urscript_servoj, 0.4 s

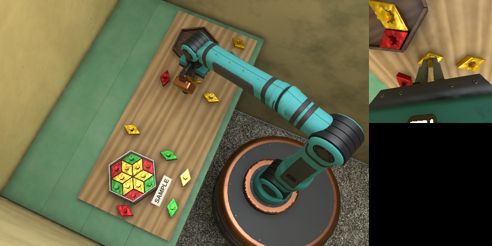R joints 16 -6 113 0 72 -102, 565 -148 47, 0 0 -100, -100 8 0, 13. Camera 300 489 1403, 14 -31 -94, -89 -46 2
servoj([0.2871, -0.0963, 1.9764, 0.0031, 1.2617, -1.7739])
rq_move(225)

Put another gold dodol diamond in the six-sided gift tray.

servoj([0.2918, -0.1017, 1.9379, 0.0030, 1.3030, -1.7828])
rq_move(232)
